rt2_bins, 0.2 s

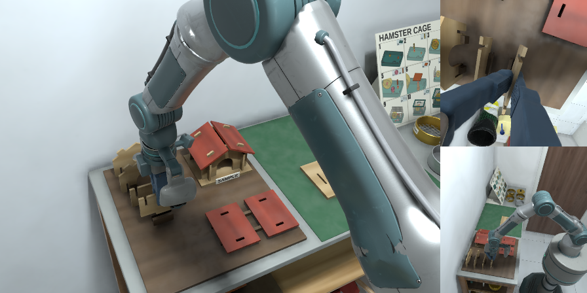R 521 295 88, 0 0 -100, -95 -31 0, 4. Base. Camera -72 282 778, 73 -13 -67, -14 -99 5

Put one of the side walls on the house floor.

0 134 103 144 129 128 119 255 128 128 128
